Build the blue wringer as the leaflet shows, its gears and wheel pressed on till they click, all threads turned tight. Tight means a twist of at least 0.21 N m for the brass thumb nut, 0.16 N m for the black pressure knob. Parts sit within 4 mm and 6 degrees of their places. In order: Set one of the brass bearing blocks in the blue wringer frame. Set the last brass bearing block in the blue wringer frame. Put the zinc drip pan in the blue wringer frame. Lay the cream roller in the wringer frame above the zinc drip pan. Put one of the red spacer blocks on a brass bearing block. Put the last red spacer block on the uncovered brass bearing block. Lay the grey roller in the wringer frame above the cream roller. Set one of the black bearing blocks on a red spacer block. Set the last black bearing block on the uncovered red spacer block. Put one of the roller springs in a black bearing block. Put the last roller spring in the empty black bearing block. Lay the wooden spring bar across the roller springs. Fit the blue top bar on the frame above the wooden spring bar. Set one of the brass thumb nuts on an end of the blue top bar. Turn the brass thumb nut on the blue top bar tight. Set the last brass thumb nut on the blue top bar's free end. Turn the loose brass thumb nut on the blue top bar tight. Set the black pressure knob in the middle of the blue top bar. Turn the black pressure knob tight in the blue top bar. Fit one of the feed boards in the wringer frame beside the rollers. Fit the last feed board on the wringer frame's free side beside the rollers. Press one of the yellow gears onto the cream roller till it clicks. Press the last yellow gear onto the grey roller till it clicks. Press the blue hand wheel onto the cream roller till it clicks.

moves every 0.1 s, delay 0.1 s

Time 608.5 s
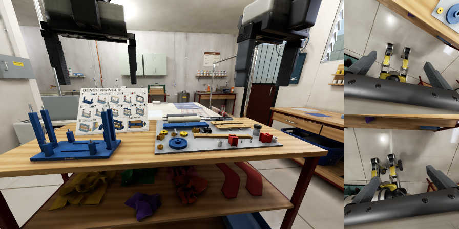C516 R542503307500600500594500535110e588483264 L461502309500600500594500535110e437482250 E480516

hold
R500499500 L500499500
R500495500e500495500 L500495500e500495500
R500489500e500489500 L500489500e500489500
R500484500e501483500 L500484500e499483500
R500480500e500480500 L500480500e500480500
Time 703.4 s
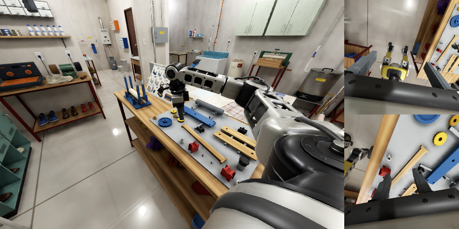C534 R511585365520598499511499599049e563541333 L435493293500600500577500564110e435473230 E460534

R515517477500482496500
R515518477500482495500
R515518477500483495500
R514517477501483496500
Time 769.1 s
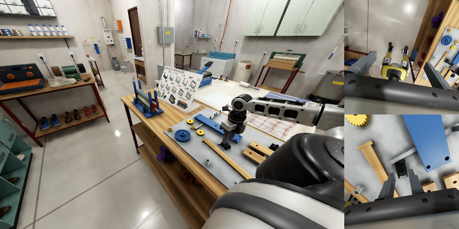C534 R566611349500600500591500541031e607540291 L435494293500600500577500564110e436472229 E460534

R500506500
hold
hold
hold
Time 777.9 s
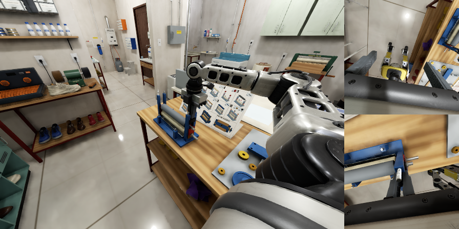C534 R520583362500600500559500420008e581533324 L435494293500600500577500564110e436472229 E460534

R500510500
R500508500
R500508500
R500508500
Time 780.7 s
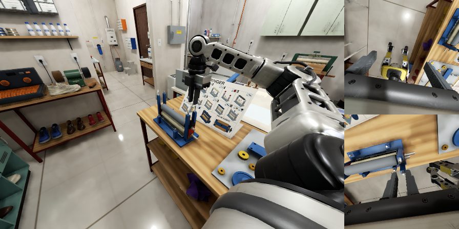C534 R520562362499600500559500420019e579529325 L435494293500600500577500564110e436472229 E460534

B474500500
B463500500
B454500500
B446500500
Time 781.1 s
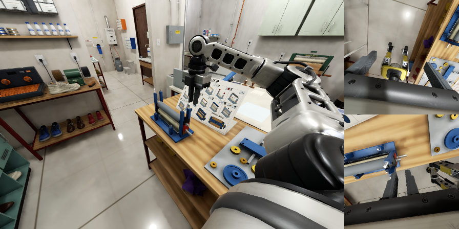C534 R520563362500600500559500420019e578529327 L435494293500600500577500564110e435472231 E460534

B440500499
B435500499
B432500500
B432500500
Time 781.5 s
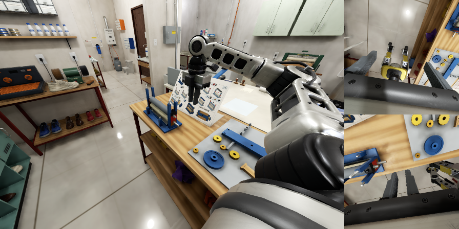C534 R520562362499600500559500420019e577529328 L436494293500600500577500564110e434472232 E460534

B433500500
B436500500
B440500500
B447500499
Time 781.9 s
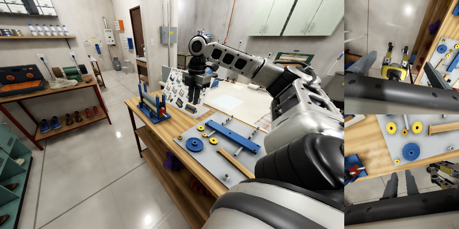C534 R520562362499600500559500420019e577529328 L436494293500600500577500564110e434472232 E460534

B454500499
B463500500
B473500500
B485500500
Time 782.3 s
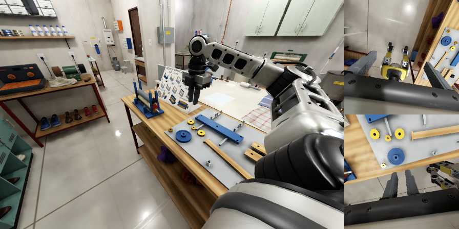C534 R520562362499600500559500420019e578529327 L435494293500600500577500564110e435472231 E460534

hold
hold
hold
hold
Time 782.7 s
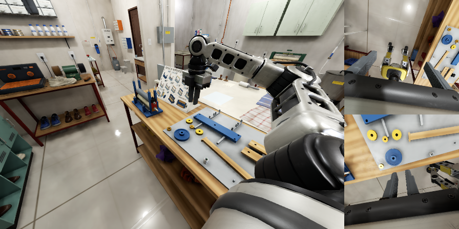C534 R520563362499600500559500420019e579529325 L435494293500600500577500564110e436472229 E460534

hold
hold
hold
R508503499500503500512
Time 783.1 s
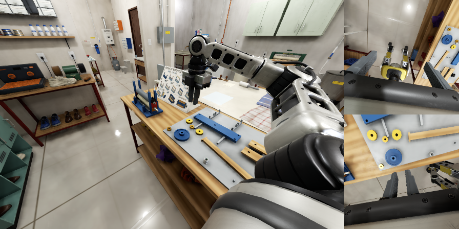C534 R520562362499600500559500420019e579529325 L435494293500600500577500564110e436472229 E460534

R518507497500507500500
R530512495500512500500
R539515494500516500500
R545517493500519500500
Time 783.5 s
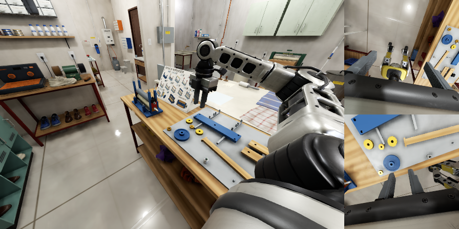C534 R529566360499600500549500413031e584531321 L436494293500600500577500564110e436472229 E460534

R547518493500520500500
R547518493500520500500
R547518493500519500500
R547518493500519499500
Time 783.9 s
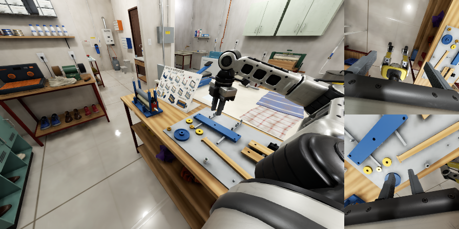C534 R549574357499600500521501402031e597536309 L435494293500600500577500564110e436472229 E460534

R547518493499520499500e517511470
R547518493500520500500
R547519493500520500500
R548519492500520499500
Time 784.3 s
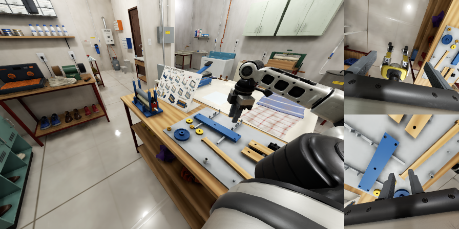C534 R569581354499600500492500400031e605540295 L435494293500600500577500564110e436472229 E460534

R547518492500519499500
R547518493500519500500e507507475
R547518493500520500500
R547518493500520500500
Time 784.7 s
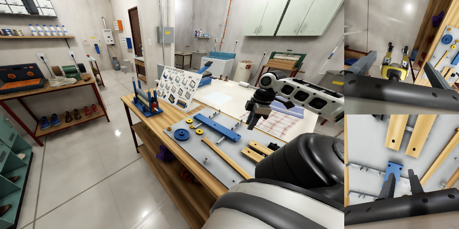C534 R589590351499600500464500407031e609542283 L435494293500600500577500564110e436473229 E460534

R547518493500519499500
R547518493500519499500
R547518493500520500500e501506491
R545518493500519500500e500507494
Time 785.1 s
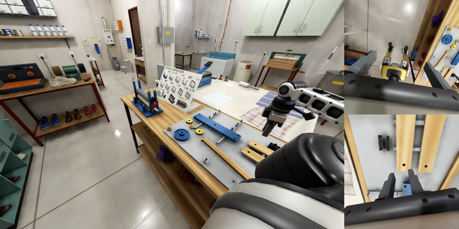C534 R610597348500600500439500421031e611543276 L435494293500600500577500564110e436472229 E460534

R541516494500517500500
R532512495500513499500
R521508497500509499500
R510504499
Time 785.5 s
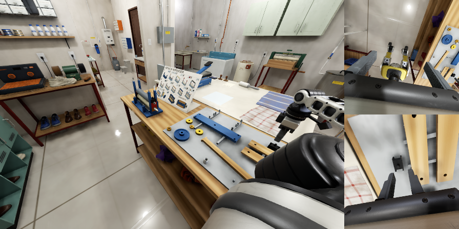C534 R625603345500600500422500437031e611546275 L436494293500600500577500564110e436472229 E460534

hold
hold
hold
hold
R500508500
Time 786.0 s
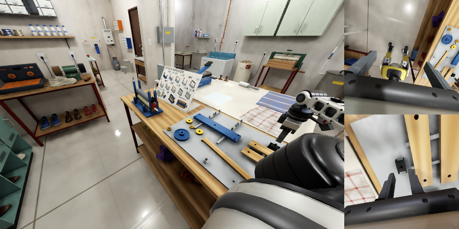C534 R627604345500600500421500439031e611546275 L435494293500600500577500564110e436472229 E460534

R501516501
R501519501
R500517501500501500500
R500514500
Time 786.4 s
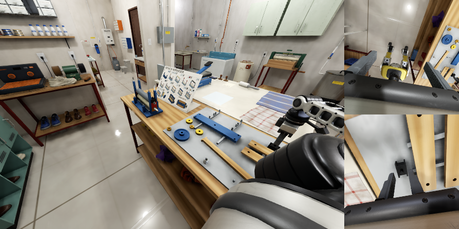C534 R627610346500600500421500439031e610547276 L435494293500600500577500564110e436472229 E460534

R500510500
R500506500
hold
hold
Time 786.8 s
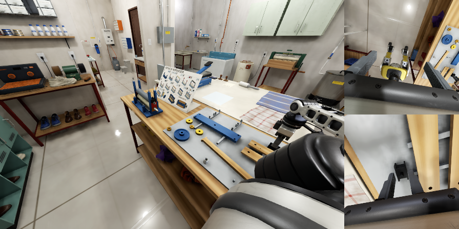C534 R627614346500600500421500439031e610548276 L435494293500600500577500564110e436472229 E460534

hold
R500500500500500500494
hold
R500500500500500500494
hold
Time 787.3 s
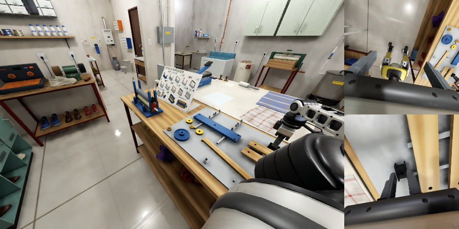C534 R627614346500600500421500439025e610548276 L435494293500600500577500564110e436472229 E460534

R500500500500500500494
hold
R500500500500500500496
hold
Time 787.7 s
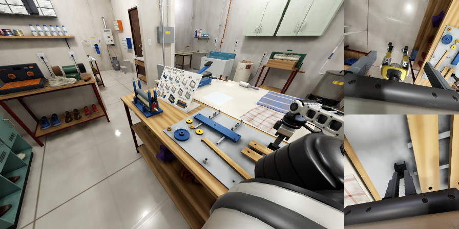C534 R627614346500600500421500439013e610548276 L435494293500600500577500564110e436472229 E460534

R500500500500500500497
hold
R500495499
R500487500
